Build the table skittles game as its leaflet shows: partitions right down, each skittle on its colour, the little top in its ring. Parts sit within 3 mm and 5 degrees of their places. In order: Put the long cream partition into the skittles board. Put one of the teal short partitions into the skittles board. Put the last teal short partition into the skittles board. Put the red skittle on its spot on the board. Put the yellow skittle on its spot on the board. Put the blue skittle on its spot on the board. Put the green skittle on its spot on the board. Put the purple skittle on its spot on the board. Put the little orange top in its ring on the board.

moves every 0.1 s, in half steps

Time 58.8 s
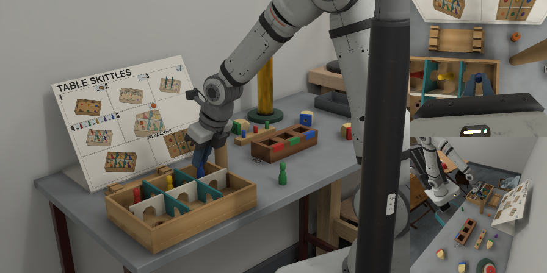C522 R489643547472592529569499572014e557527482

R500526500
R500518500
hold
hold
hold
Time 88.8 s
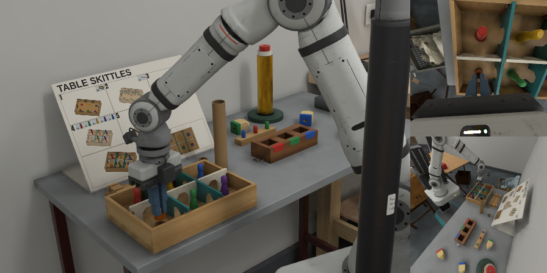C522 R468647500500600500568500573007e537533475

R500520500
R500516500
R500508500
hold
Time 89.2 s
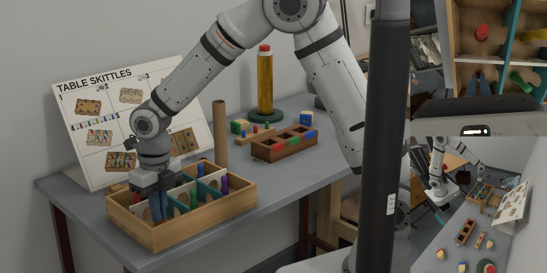C522 R468651500500600500568500573007e536534476

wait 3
R502502500500500498517
hold
hold
R500502500
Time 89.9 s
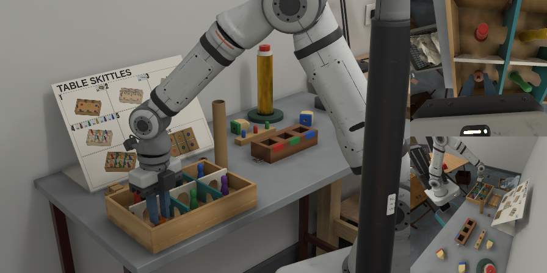C522 R468651500501600500568499573021e535534476

hold
hold
R500490500
R500470500
R502442500
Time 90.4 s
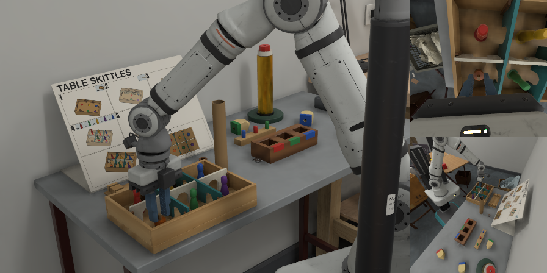C522 R468649500501600500568499573024e537533476

R510420497
R521410492
R537410487
R543424484500500500540
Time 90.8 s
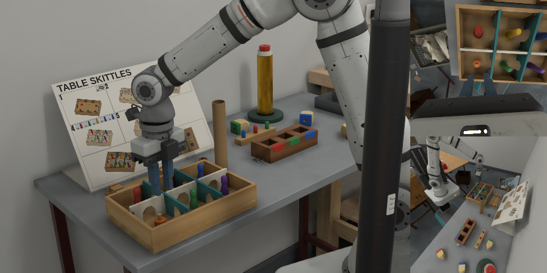C522 R471634499500600500568499573024e549528471

R537446487500500500540
R525468490500500500540
R516480495500500500534
R510488497
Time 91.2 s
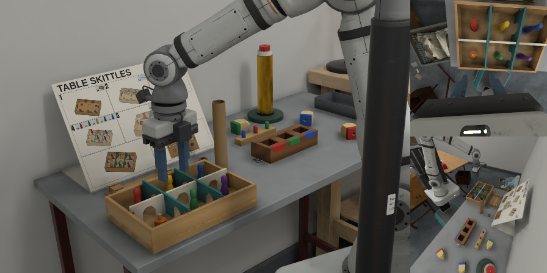C522 R478623496500600501568500573049e558525468

hold
hold
hold
hold
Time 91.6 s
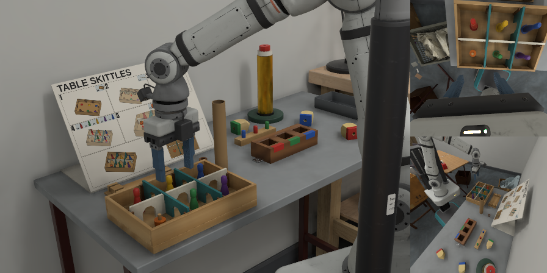C522 R479622496500600501568500573070e558525468

hold
hold
hold
hold
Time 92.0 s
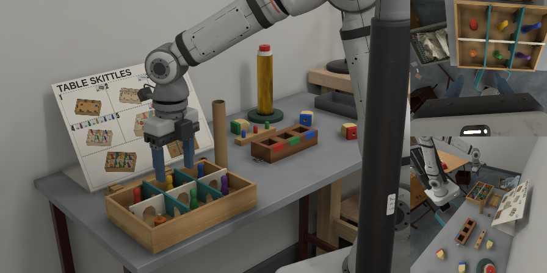C522 R479622496500600501568500573070e558525468

hold
hold
hold
hold
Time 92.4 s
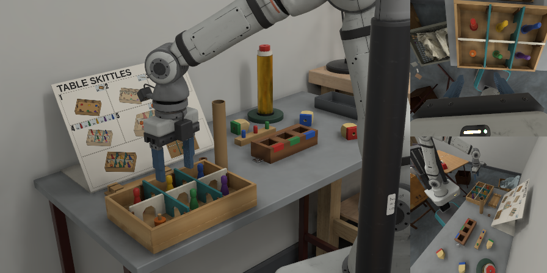C522 R479622496500600501568500573070e558525468

done
